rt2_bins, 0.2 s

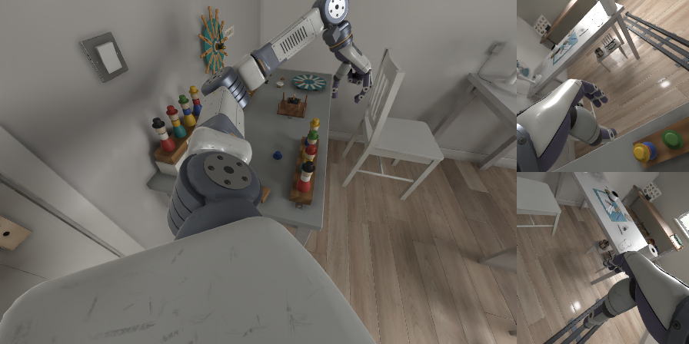R 621 66 1113, 0 0 -100, 100 0 0, 96, tips 15 -12 123, 21 106 124, 4 106 125, -13 107 122, -28 104 102. L 520 522 1019, 0 0 -100, -82 58 0, 51, tips 15 -14 125, 24 -80 126, 6 -80 125, -10 -40 66, -21 -39 60. Base. Head 71 48. Camera 76 74 1307, 22 63 -75, 94 -33 0

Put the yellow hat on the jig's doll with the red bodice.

1 128 128 128 128 128 128 0 128 128 128 128 128 128 128 128 128 128 128 128 128 128 128 128 128 128 128 128 128 120 128 128 128 128 128 128 128 128 128 128 128 128 128 128 128 128 128 128 128 128
